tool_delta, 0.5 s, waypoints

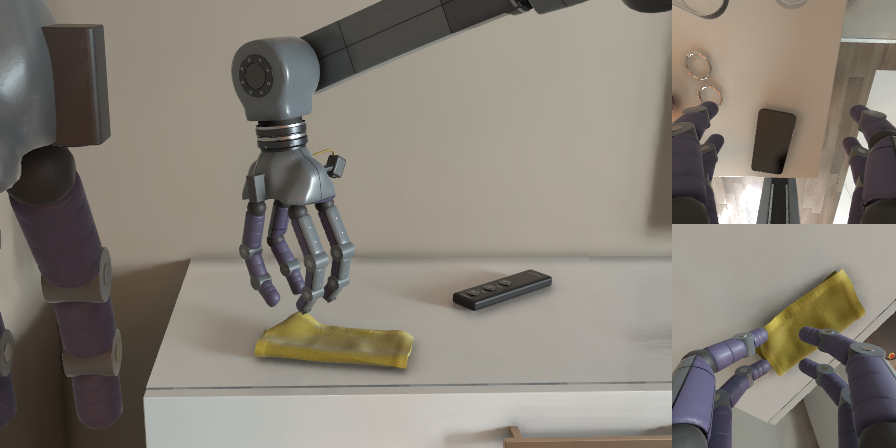R -39 374 944, 12 99 -6, 72 -13 -69, 36, tips 22 -28 176, 22 27 176, -22 28 176, -22 -28 176. L -115 169 219, 0 100 0, -5 0 100, 151, tips 22 88 176, 22 -88 176, -22 -88 176, -22 88 176. Camera 444, 0 29 96, 100 -1 0

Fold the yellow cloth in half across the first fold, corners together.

R470483504495505454501t500500500i500500501m500500500r500499500 L500500500500500500500
